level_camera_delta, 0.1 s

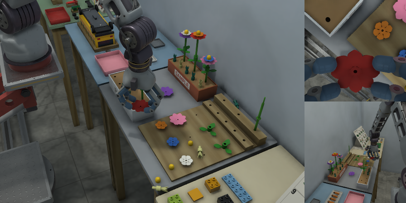R -38 618 714, 0 100 0, 95 0 -32, 40, tips 18 -28 131, 18 28 131, -18 27 131, -18 -27 131. Base. Camera 734, 0 64 77, 100 0 0

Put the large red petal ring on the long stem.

R488462545500501500485t500504499i500494499m500495498r500505498 B500500500
